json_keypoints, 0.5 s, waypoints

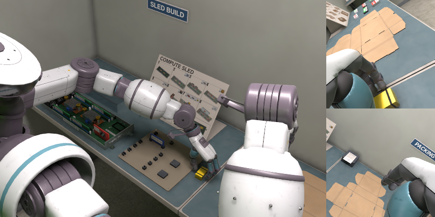R 429 -545 531, 0 0 -100, 100 0 0, 119, tips 21 -14 152, 30 130 154, 6 130 155. L 689 -211 27, 0 0 -100, -9 100 0, 44, tips 21 -26 153, 33 -90 154, 9 -90 154. Base. Camera -206 -756 1133, 60 52 -60, 67 -75 2
{"right": {"points": [429.4, -545.0, 651.1, 359.7, -545.3, 531.2, 498.7, -545.3, 531.0], "thumb": [21.3, -13.6, 151.9], "index": [29.9, 129.6, 153.6], "middle": [5.8, 130.3, 154.5]}, "left": {"points": [689.1, -210.6, 147.2, 686.3, -179.0, 27.1, 692.3, -242.7, 27.3], "thumb": [21.4, -25.7, 153.0], "index": [33.3, -90.0, 154.5], "middle": [9.1, -90.2, 154.2]}, "base": [0.0, 0.0, 0.000]}

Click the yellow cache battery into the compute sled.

{"right": {"points": [429.2, -545.1, 651.1, 359.6, -545.1, 531.1, 498.6, -545.2, 531.0], "thumb": [21.2, -13.5, 151.9], "index": [30.0, 129.5, 153.6]}, "left": {"points": [689.1, -210.8, 144.4, 686.7, -183.9, 24.4, 691.8, -238.1, 24.5], "thumb": [21.4, -30.7, 153.0], "index": [33.3, -85.0, 154.5], "middle": [9.1, -85.2, 154.2]}, "base": [0.1, 0.1, 0.000]}
